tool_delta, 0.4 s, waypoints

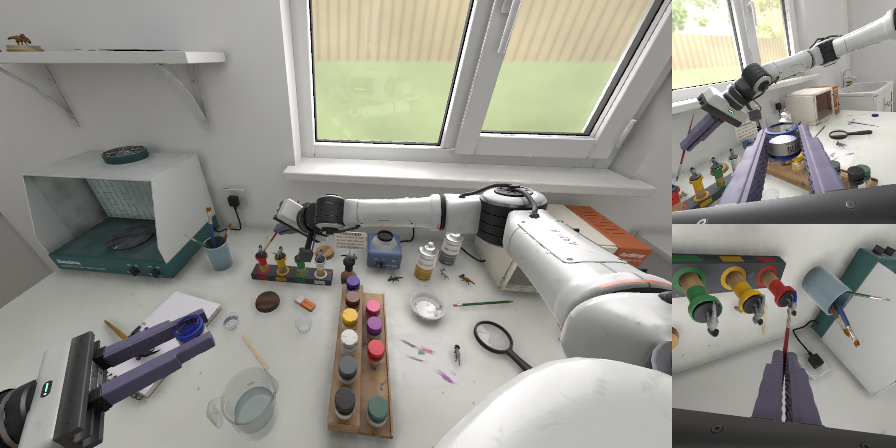R -157 406 575, -57 57 59, -76 -64 -12, 5. L -197 330 213, 82 0 57, 57 0 -82, 36. Base. Head -35 34. Camera 582, 0 56 83, 100 0 0

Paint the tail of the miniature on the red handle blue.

R507503513500500500495 L500500500500500500465 B500500500
